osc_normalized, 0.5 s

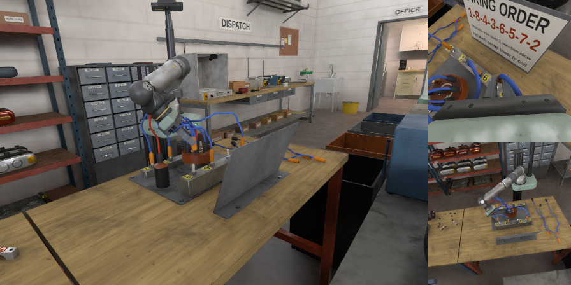R 639 -350 209, 43 49 -75, 69 -72 -7, 10. Base. Camera 1258 -888 444, -66 69 -29, 73 68 -5

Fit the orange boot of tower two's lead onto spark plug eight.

[-0.131, 0.040, -0.298, -0.115, -0.015, 0.148, 1.00, 0.000, 0.000, 0.000]
